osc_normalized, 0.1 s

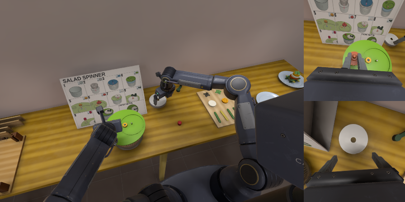R 605 -6 81, 16 5 -99, 35 -94 1, 110. L 442 312 191, 71 -1 -71, -2 -100 0, 18. Base. Camera -1 212 840, 62 -15 -77, -26 -97 -2

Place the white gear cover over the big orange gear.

[-0.001, -0.002, 0.000, 0.000, 0.000, 0.000, -1.00, -0.008, -0.057, 0.005, 0.002, 0.002, -0.035, 0.74, 0.000, 0.000, 0.000]
